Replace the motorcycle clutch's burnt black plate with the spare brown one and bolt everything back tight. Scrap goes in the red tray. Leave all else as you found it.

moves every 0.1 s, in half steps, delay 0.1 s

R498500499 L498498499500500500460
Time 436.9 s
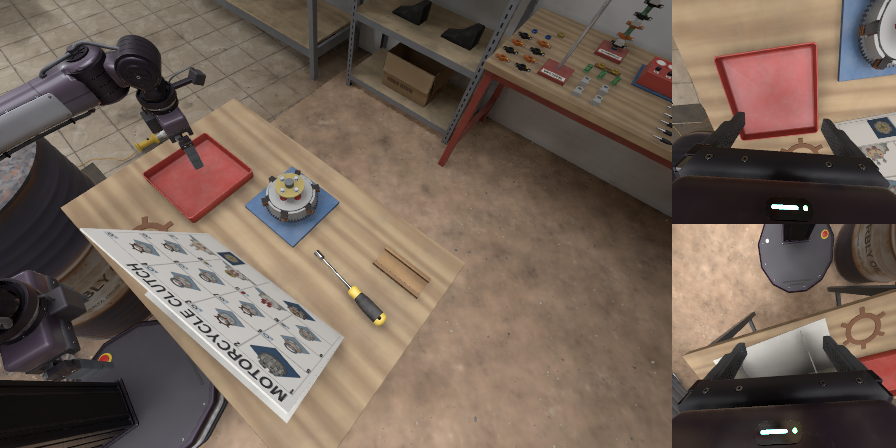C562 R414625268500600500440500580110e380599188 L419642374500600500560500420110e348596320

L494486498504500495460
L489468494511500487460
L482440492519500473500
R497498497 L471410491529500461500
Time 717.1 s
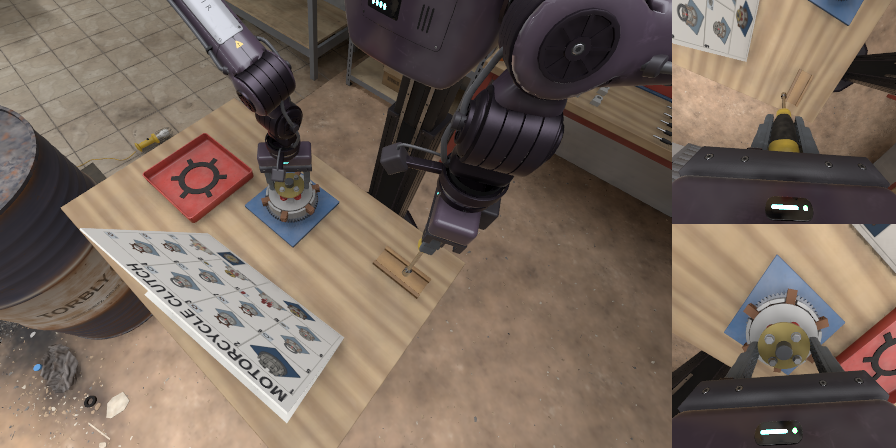C562 R479654358500600500400499493072e430547399 L540603299501600500536500593029e611519293

hold
hold
hold
R499496502500500500518
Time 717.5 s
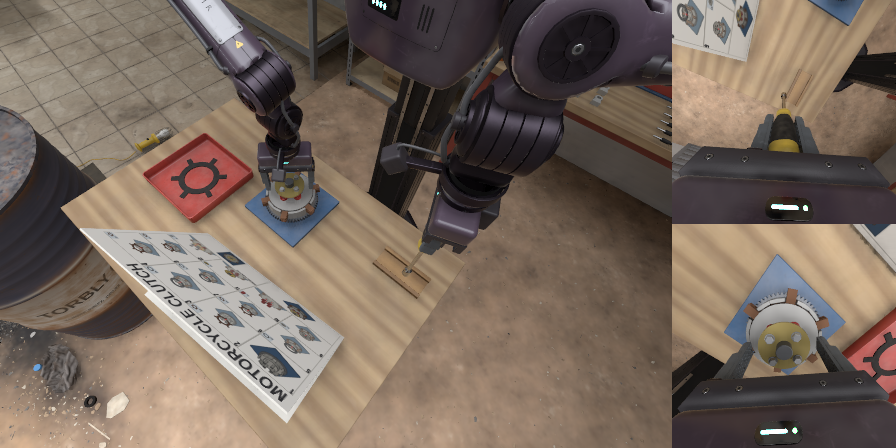C562 R479655358499600500400499493091e430547398 L540603299501600500536500593029e611519293

R499480504501498498500
R498462506497496497500 L498498506
R493460508488490490500 L484498518500496500500
R485470514481480481500 L466498533500490500500
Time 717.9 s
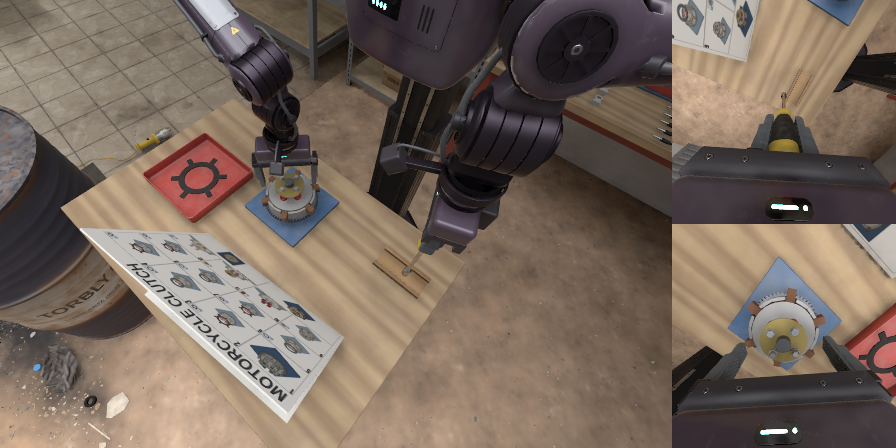C562 R478648358503600496401503488109e427544405 L539603300501600500534499594029e609518292

R476482522472472474500e468492634 L439496554500486500500
R473490527467466471500e479502651 L416498572500480500500
R473492527461464471500e496520665 L407498580500478500500
R475494526459464472500 L409500580500478500500
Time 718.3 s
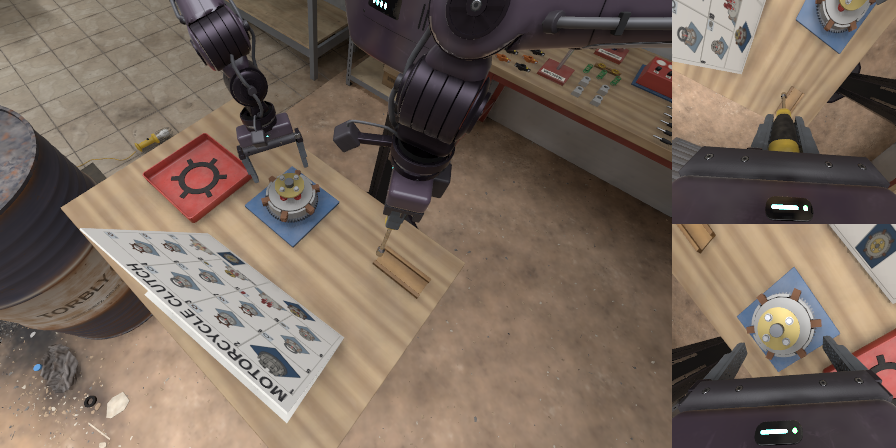C562 R472645363527594477409517463109e423544437 L522603314501600500521500598029e588512290

R475492526455466475500e527528632 L412500579502478501500e381484512
R474490523453468477500e534526612 L415500576501476503500e384486522
R473490525452470480500 L416500574499476502500e386496529
R476492524451472482500 L413500575499478502500e390502536
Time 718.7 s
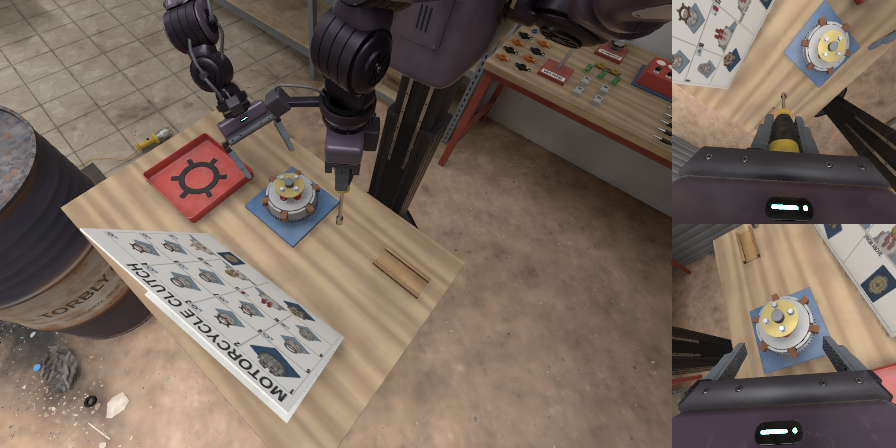C562 R466644369550575456424514436109e430549462 L502604331501600500504500600029e562509295

R482512517455478483500 L413500575502478501500e396506544
R491532510460482487500 L414500573502476501500e402510551
R502544501475488492500 L416500572501478503500e411512556
R510544495489496496500 L425502564499482502500
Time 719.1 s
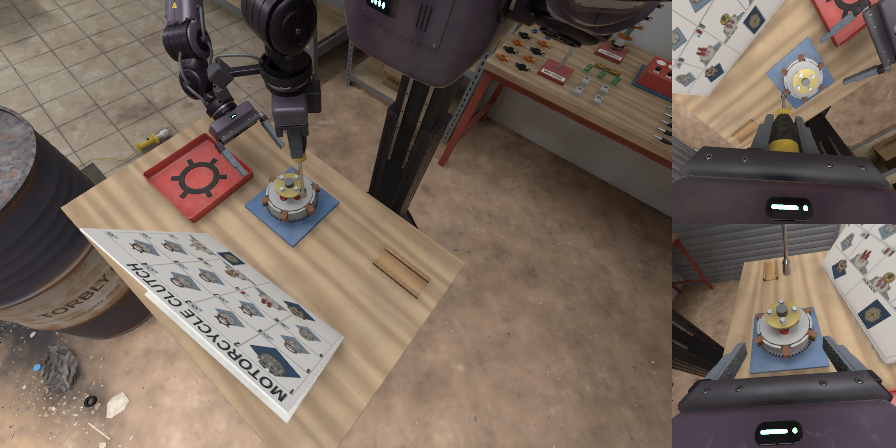C562 R463650371563555446435501424109e429553461 L482604347501600501486499599029e540511306

R512526495 L452510546499486502500
R507506498 L478516524
L495510509501498503500
hold
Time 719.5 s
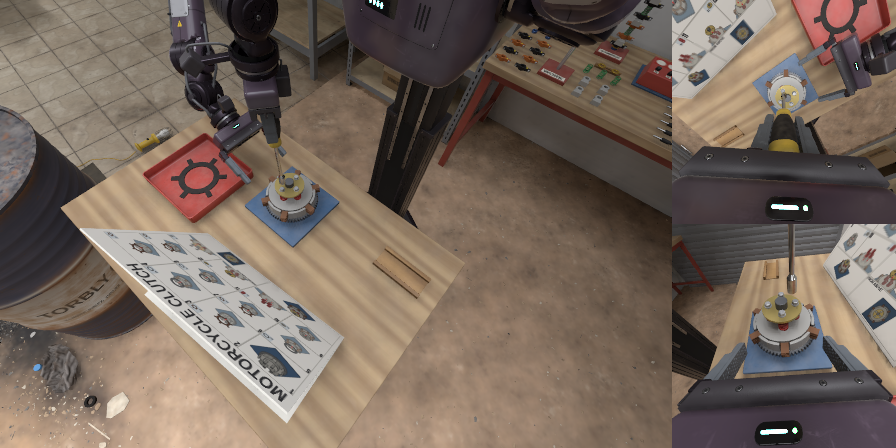C562 R464653370564554445435500424109e429555459 L475607354501600501480499598029e532514312

hold
L503500499
hold
hold
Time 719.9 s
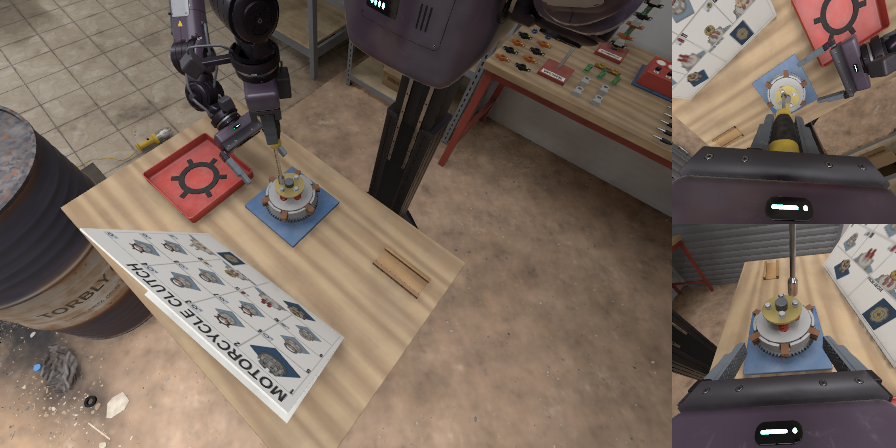C562 R464653370564554445435500424109e429555459 L475607354500600501480499598029e532514312

L503508497498494499500
L504518495497490501500
L503518497499492502500
L503512499499498502500
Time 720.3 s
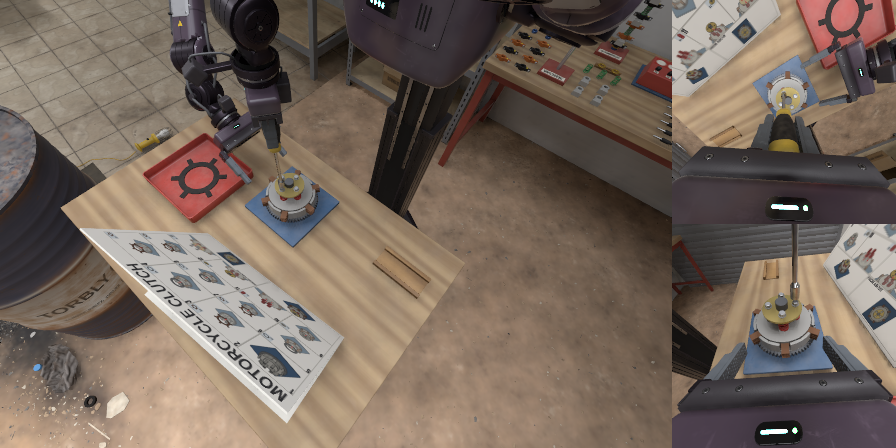C562 R464653370564554445435500424109e429555459 L474610353500600500475500597029e532516311

L503506499500510500500
L504504501500522500500
L504504501500524500500
L504504501499522502500
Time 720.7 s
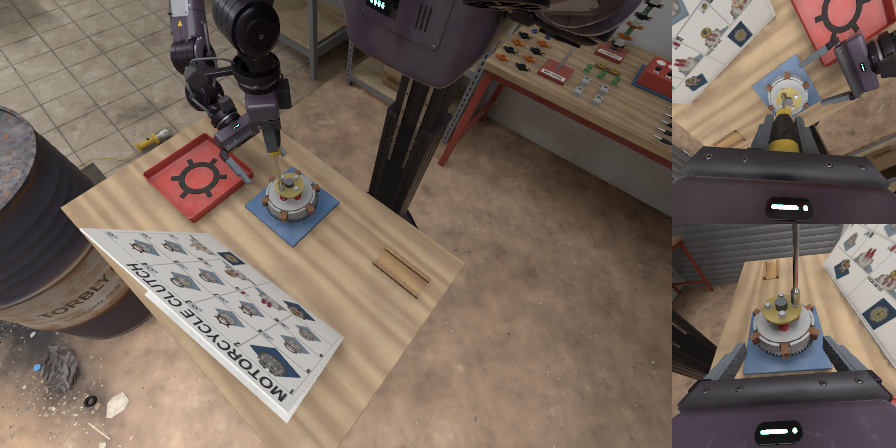C562 R464653370564554445435500424109e428555459 L474612353500600501487499599029e531516312

L504500501500514500500e498492508
L502498501500506500500
hold
hold
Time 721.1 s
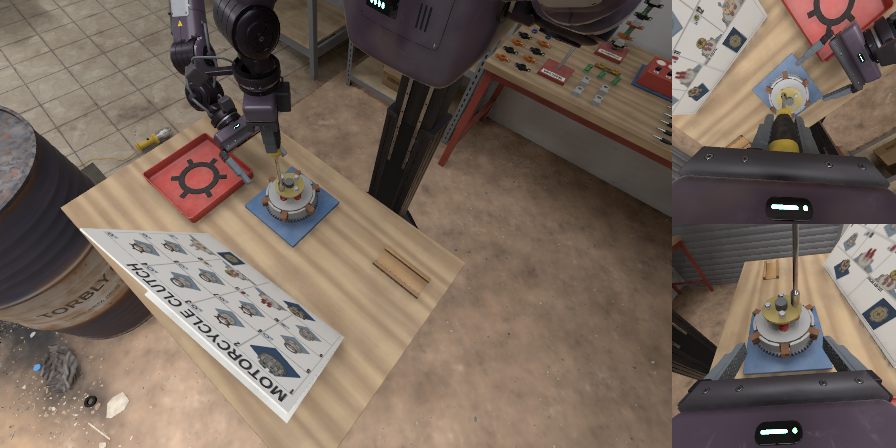C562 R464653370564554445435500424109e429554459 L474612353500600500494500600029e531515312

L504498501500546500500
L504498501500592500500
L505498504499608502500e501468523
L505498504499608502500
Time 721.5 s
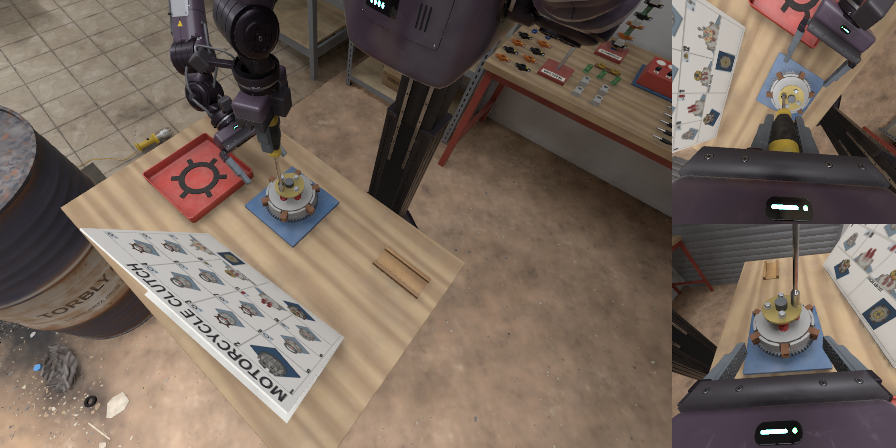C562 R464653370564554445435500424109e428554459 L474612353500600500547500588029e531510315

L505498504498608499500
L506498502498608499500e501470530
L506498502500610500500
L506498500500610500500e503470530
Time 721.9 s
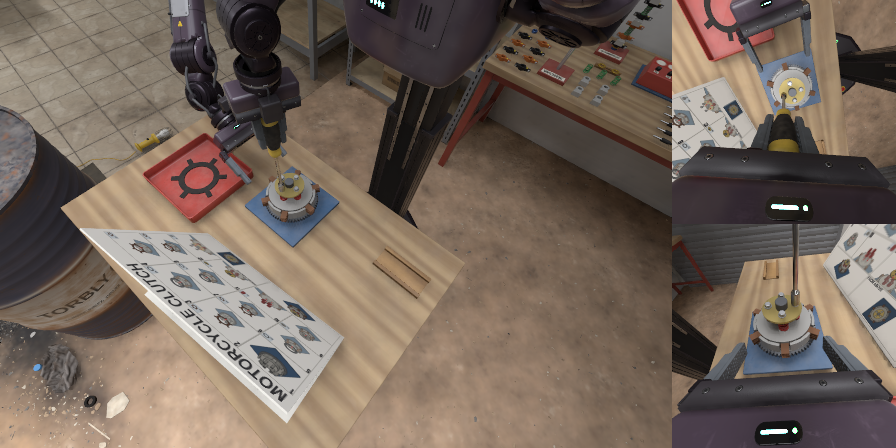C562 R464653370564554445435500424109e429555459 L475612354500600500597500525029e532504321

L506498500500610500500
L506498500500608500500
L506498500498608499500e503474537
L506498500498610499500e502480528
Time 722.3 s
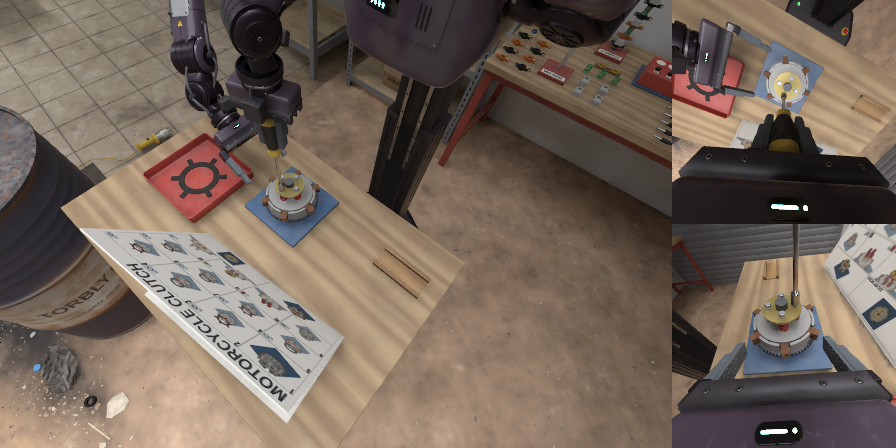C562 R464653370564554445435500424109e428554459 L475612354499600500589500454029e533499325

L507498498498610499500
L505498497500608500500e501496504
L506498496500608500500e501506492
L503498497500610500500e499504496
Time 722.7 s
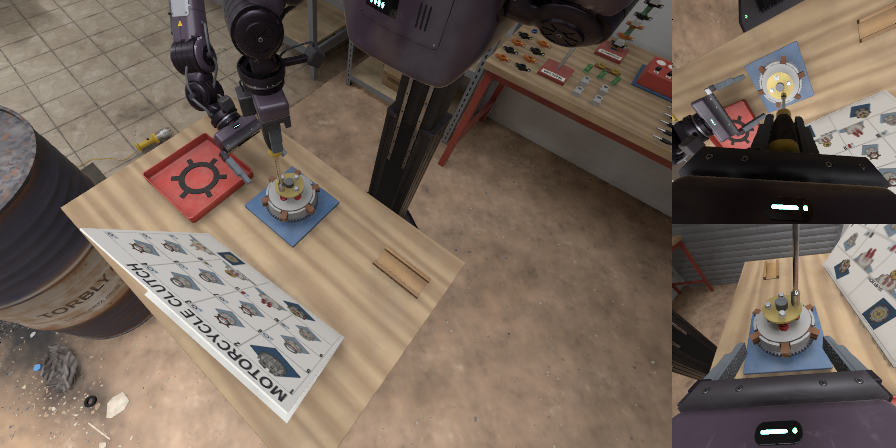C562 R464653370564554445435500424109e428554459 L476612354499600500526500403029e534496329

L503498497500610500500e498502499
L503498499498610499500e496504499
L503498499500608500500e497502503
L503498499500608500500e496500505
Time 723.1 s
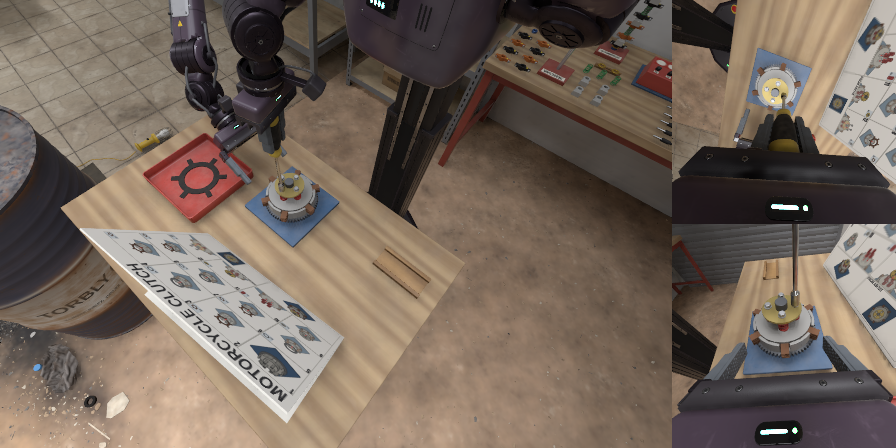C562 R464653370564554445435500424109e429555459 L475612353499600500438500422029e535496329

L503498499500610500500e496504501
L503498499500610500500e494506498
L502498501500610500500e496504501
L502498501500610500500e495504503
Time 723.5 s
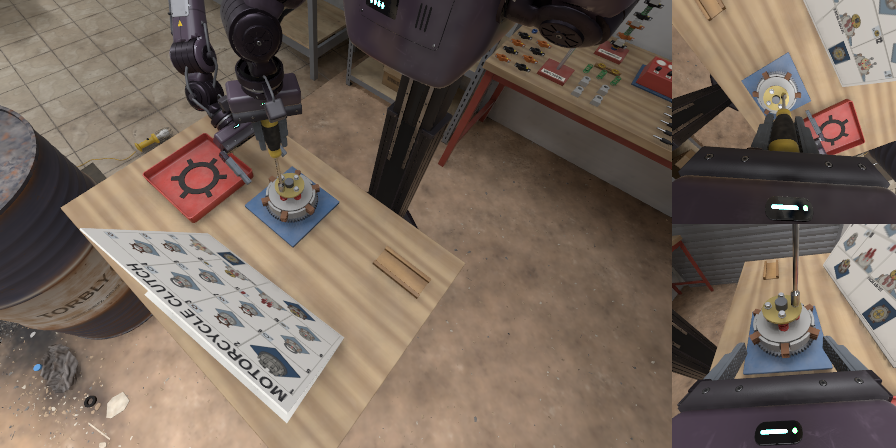C562 R464653370564554445435500424109e429555459 L475612353499600501401499483029e534496329

L502498501501610498500e494506500
L502496501501600498500
L504490501500554500500
L506482502500500500500
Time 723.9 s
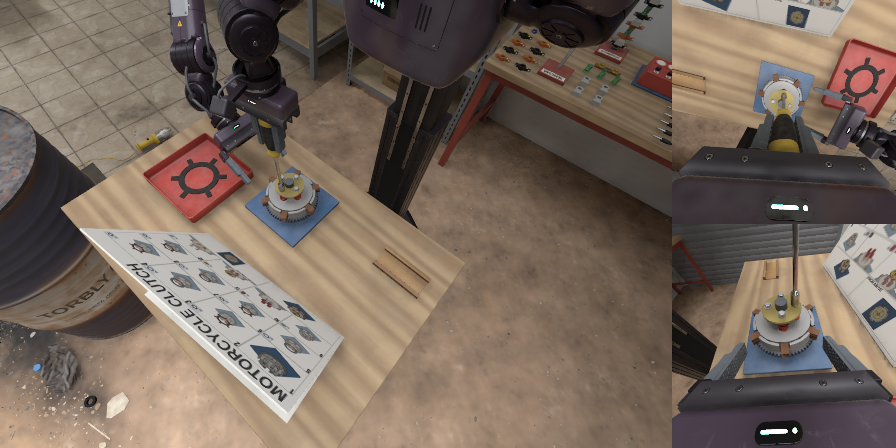C562 R464653370564554445435500424109e428554459 L474612353500600501417499556029e534495330

L506486502501446498500
L504494499500404500500
L505498497500388500500
L505498497500386500500
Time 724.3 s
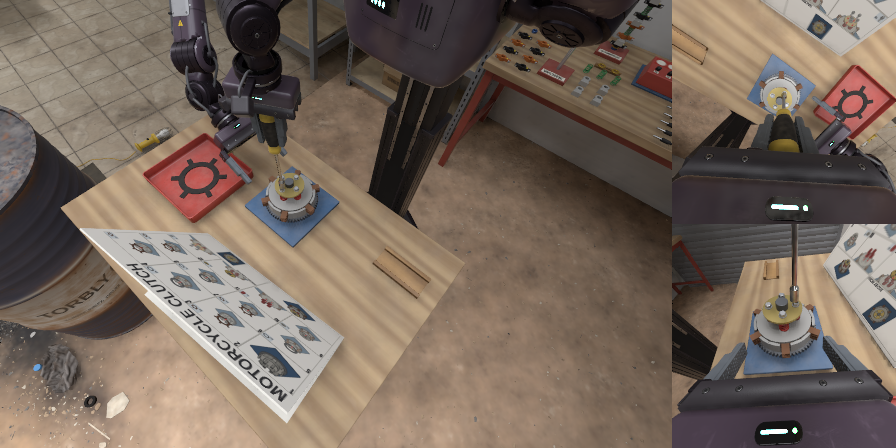C562 R464653370564554445435500424109e428555459 L475610353500600501400500499029e535498324

L506500502500386500500
L505498504500386500500
L505498504500388500500
L505498504500386500500
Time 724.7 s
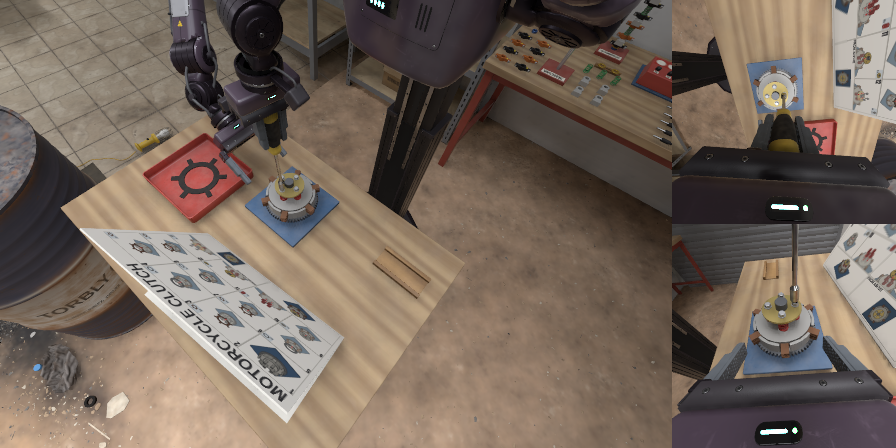C562 R464653370564554445435500424109e429554459 L475610353499600501428500430029e534503319

L506500502500386500500
L504498501500386500500
L503498503500386500500e492522491
L503498505500386500500
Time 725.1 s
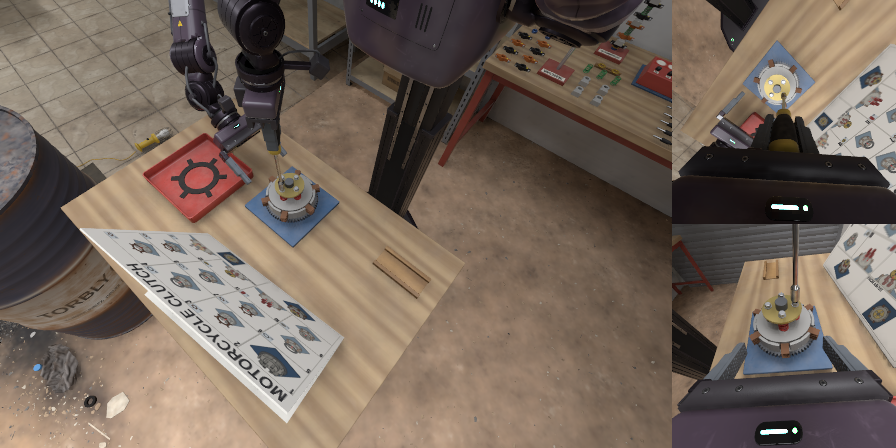C562 R464653370564554445435500424109e428554459 L476610353499600500518500402029e533512313

L503498505500386500500e492524493
L501500503500386500500
L502500501500384500500e492514499
L502498501500384500500e492506504
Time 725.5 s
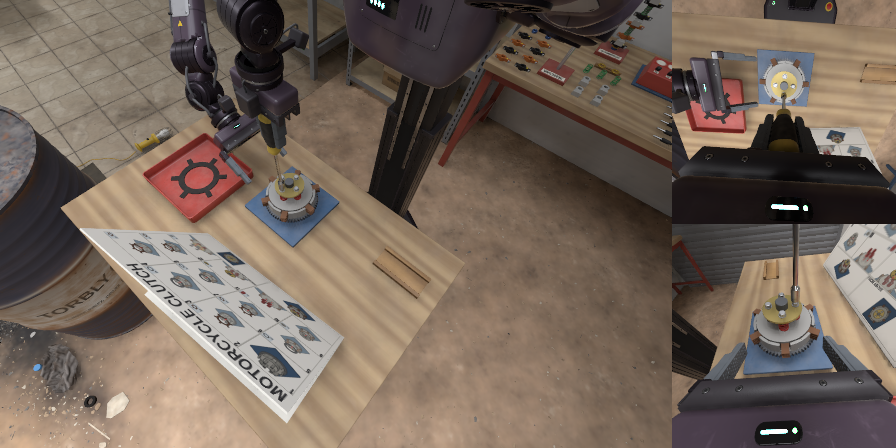C562 R464653370564554445435500424109e429555459 L475610354499600500587500450029e532516311

L501498503500386500500e495496509
L501498503500386500500e494504504
L500498500500386500500e494502504
L501498498500386500500e497500503
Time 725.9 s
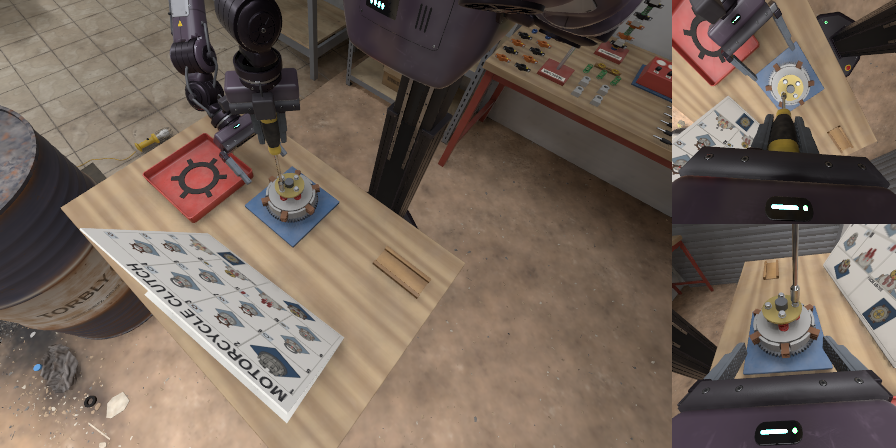C562 R464653370564554445435500424109e429554459 L475610354500600500594500535029e531516312

L503500499500386500500e497500503
L503498499502386501500e498504499
L503498499500386500500e498502499
L503498499500392500500
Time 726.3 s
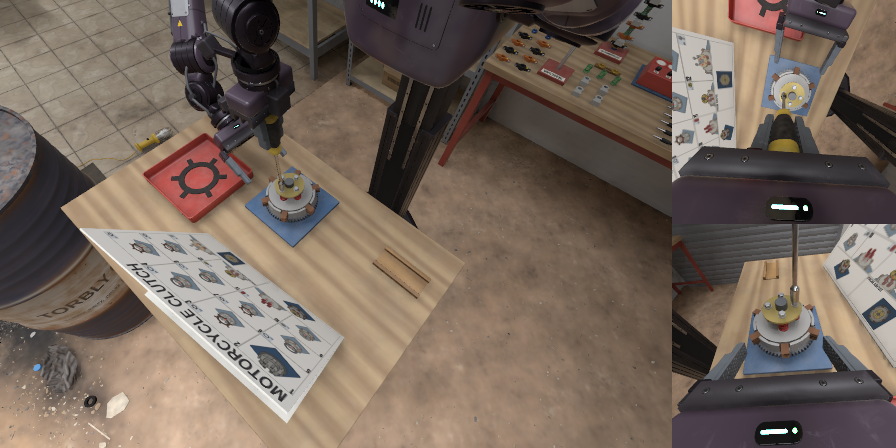C562 R464653370564554445435500424109e428554459 L474610353500600500544500590029e531516311

L503500499500434500500
L503500499500478500500
L504502501e499498504
L504504501
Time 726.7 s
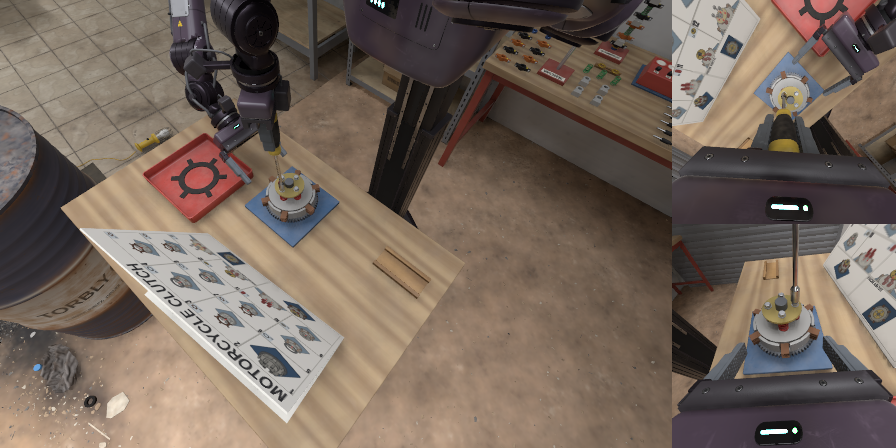C562 R464653370564554445435500424109e428554459 L474611353500600500505500600029e531519310

L504504501
L504506499500500500500
hold
L504500499
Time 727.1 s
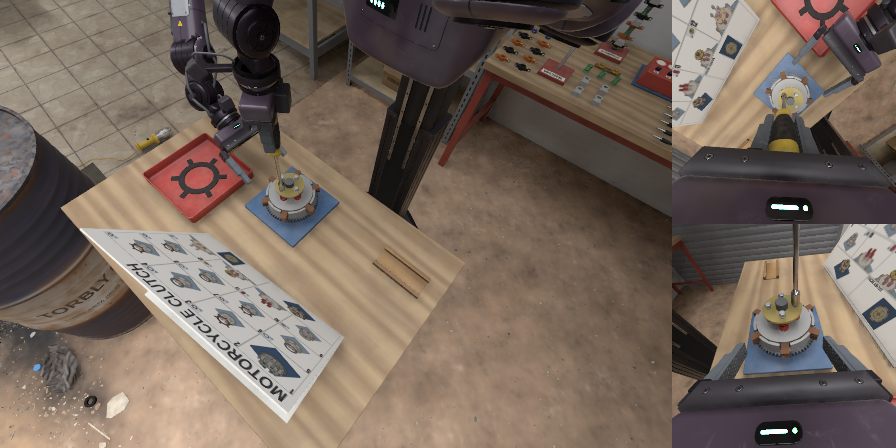C562 R464653370564554445435500424109e429555459 L474612353500600500505500600029e531519310

hold
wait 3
L506498500
hold
hold
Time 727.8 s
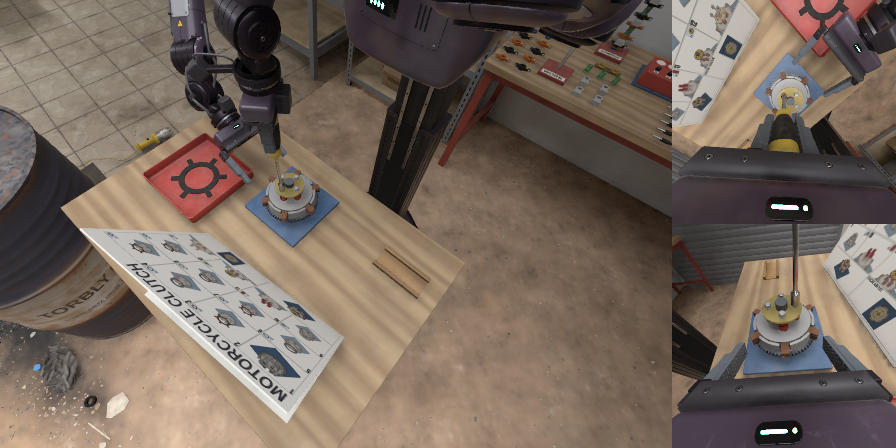C562 R464653370564554445435500424109e429555459 L474612353500600500505500600029e531519310

hold
L506498502499548497500
L505498504499596497500e496474520
L505498504499614497500
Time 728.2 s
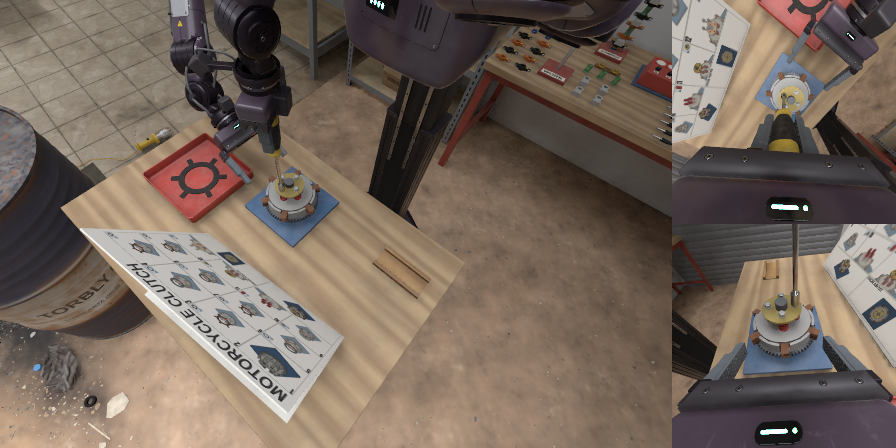C562 R464653370564554445435500424109e429555459 L474612353500600500530500595029e531518311

L507498504498614499500e501466523
L508498502500616500500e503464524
L506498500501616498500e503468524
L506498500501614498500
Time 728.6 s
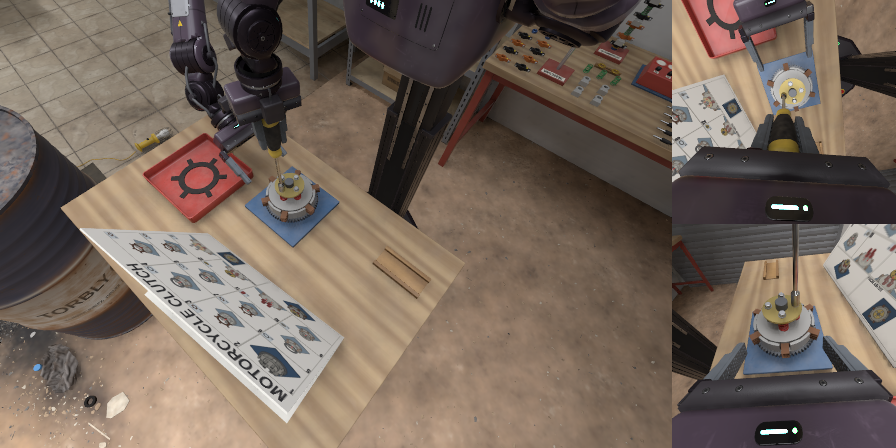C562 R464653370564554445435500424109e429555459 L475612354500600500596500528029e532509316

L508498501498614499500e502468528
L508496501498614499500e502466532
L506496500498616499500e502470532
L506496500499616497500
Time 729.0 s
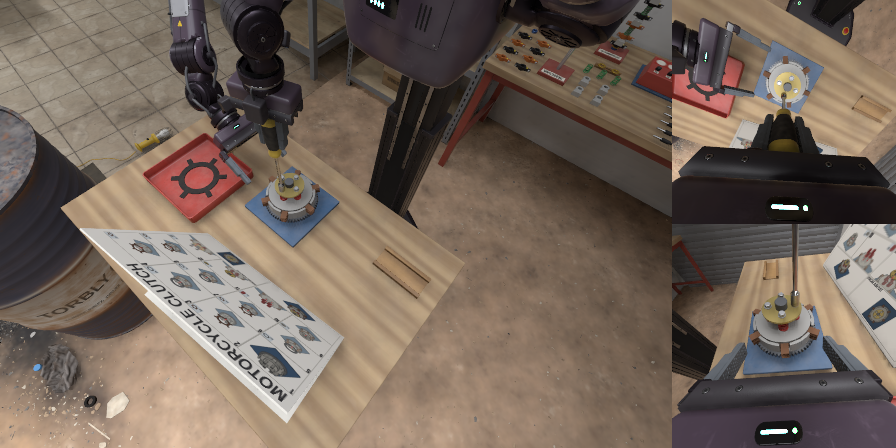C562 R464653370564554445435500424109e429555459 L475613354499600500583501444029e533502322

L507496498499614497500e502472534
L505498497500614500500
L505498497500616500500
L505498497498616499500e498490518
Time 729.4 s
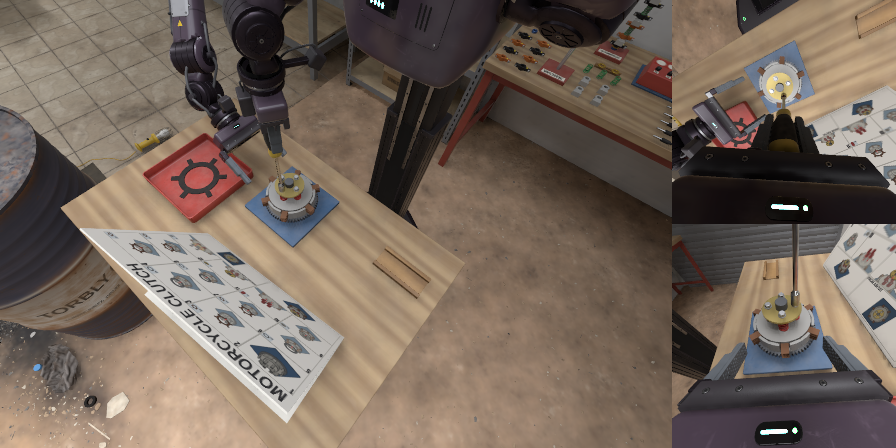C562 R464653370564554445435500424109e429554459 L476612353499600500521500402029e534497327

L503498499498614499500e497500503
L503498497501614498500e497506495
L503498497501616498500e497506495
L503498499500616500500e497506497
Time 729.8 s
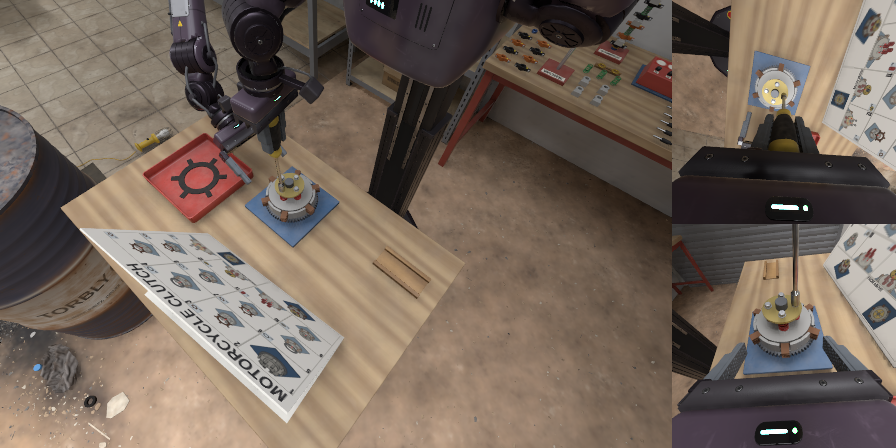C562 R464653370564554445435500424109e428555459 L475612353499600500430500429029e534496328

L503498499500614500500e495502503
L502498501501614498500e494502504
L502498501501616498500e494506500
L501498503501616498500
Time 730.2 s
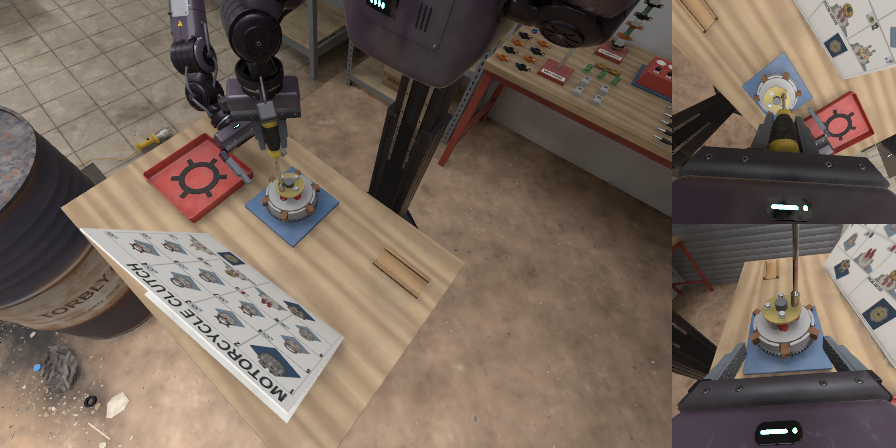C562 R464653370564554445435500424109e428554459 L475613353499600500400499497029e534496329

L502496501501606498500
L504490501500560500500
L506482502500502500500
L506486500501444498500
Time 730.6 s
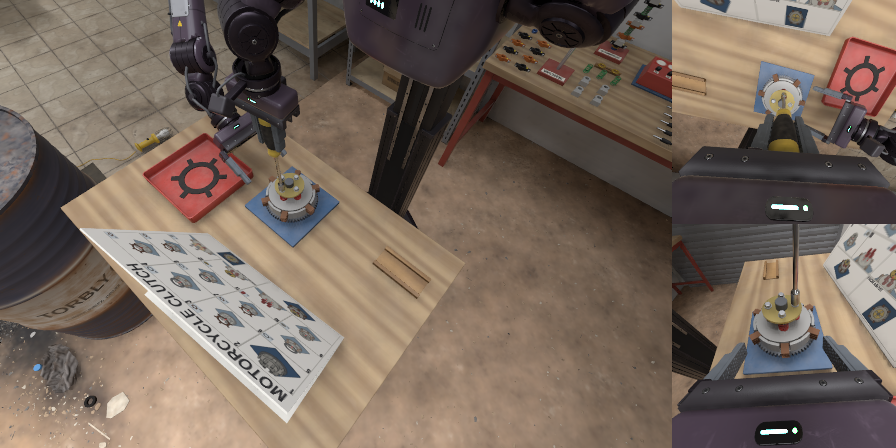C562 R464653370564554445435500424109e429554459 L475611353500600501413499550029e535494332

L505494497500404500500
L504498499500390500500
L506500500500386500500
L506500502500386500500
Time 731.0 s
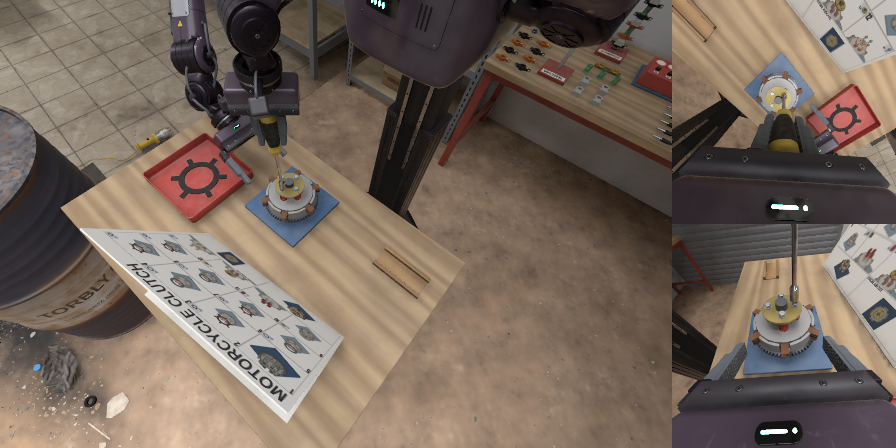C562 R464653370564554445435500424109e428555459 L475610352500600501404500474029e535499324

L505498504499386502500
L505498504499386502500
L506498502500386500500
L504498501500386500500
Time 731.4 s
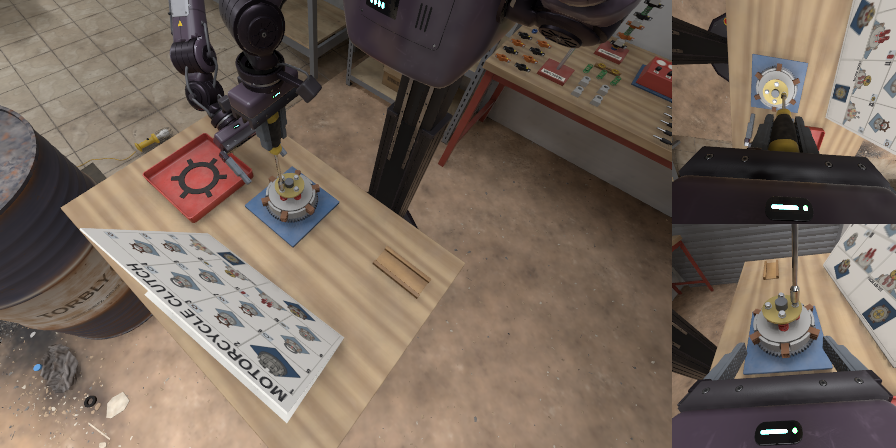C562 R464653370564554445435500424109e429554459 L476610353499600500448500414029e534504318

L503498503500386500500
L503500503500386500500e492530485
L503500503500386500500e492520491
L503498505500386500500
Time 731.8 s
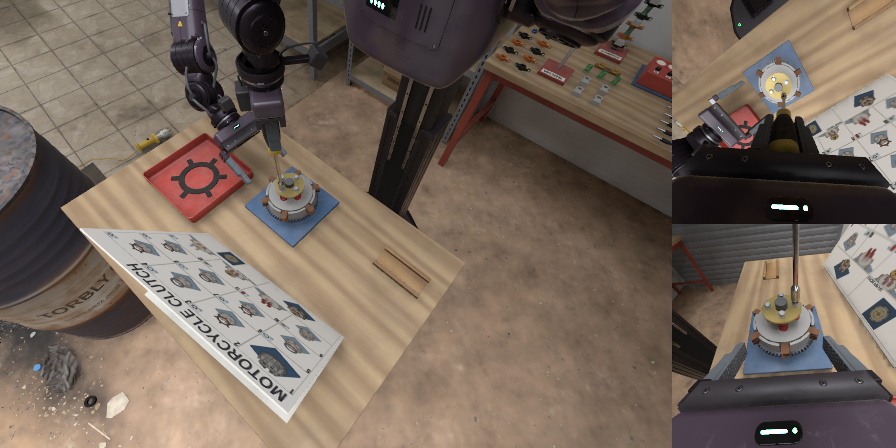C562 R464653370564554445435500424109e429554459 L476611353499600500542500409029e532512313

L501498503500386500500e492526491
L501500503500386500500
L502498501500386500500e494512498
L502498501500384500500e496504501
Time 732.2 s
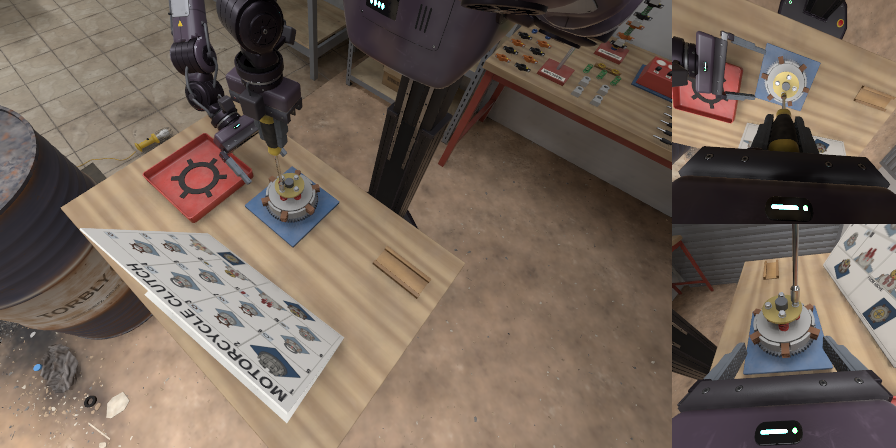C562 R464653370564554445435500424109e429555459 L475611354500600500593500463029e531516311

L502498501500386500500e496498505
L501498503500386500500e497502503
L500498500500384500500e497500503
L501500498500386500500e498504499
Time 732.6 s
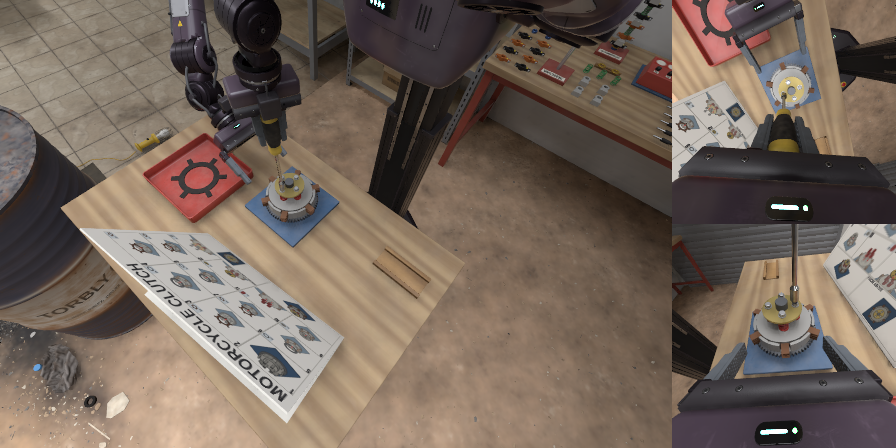C562 R464653370564554445435500424109e429555459 L475611354500600500582500557029e531516312

L501498498500386500500e497500501
L503498499500386500500e499498502
L503498497500394500500e500500500
L504502499500434500500
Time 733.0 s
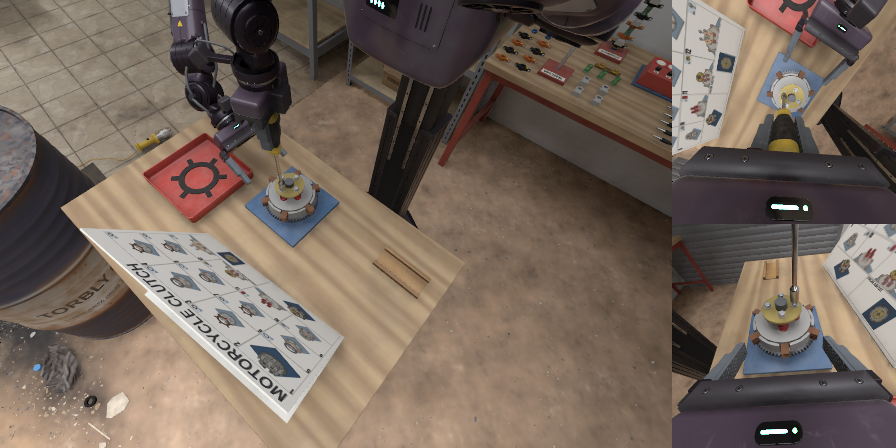C562 R464653370564554445435500424109e428554459 L474611353501600500520500598029e531516312

L504504501
L504506501499496502500
L503506499
L503508499
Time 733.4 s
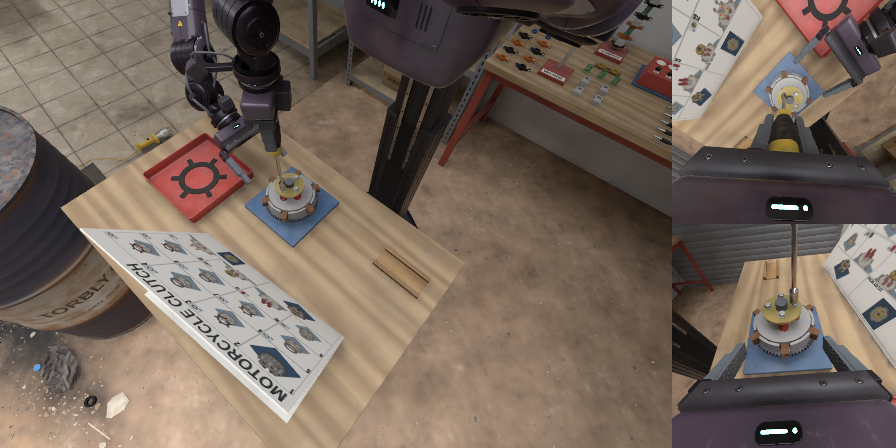C562 R464653370564554445435500424109e428554459 L475611353500600500501500600029e531517311

hold
hold
L501500498500490500500
L498494499500482500500
